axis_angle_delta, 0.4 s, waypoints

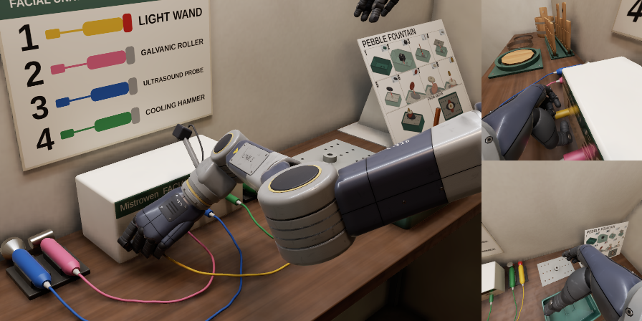R 554 -73 386, 19 37 -91, 74 -66 -12, 96, tips 15 -12 123, 21 106 124, 4 106 125, -13 107 122, -28 104 102. L 642 412 37, 53 2 -85, 5 -100 1, 18, tips 17 -24 107, 17 -70 108, 6 -43 74, -10 -41 65, -21 -39 59. Base. Camera -75 836 572, 67 -61 -42, -68 -74 0

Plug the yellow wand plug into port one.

right position: 0.0 0.0 0.0
left position: -2.1 0.4 4.1; rotation: 0.02 0.04 -1.00 0.9; gripper: 3.3; thumb: -0.2 1.1 0.3; index: -0.2 -1.1 0.3; middle: 0.0 0.0 0.1; ring: 0.0 0.0 0.0; little: 0.0 0.0 0.0
base: 0.0 0.0 0.0
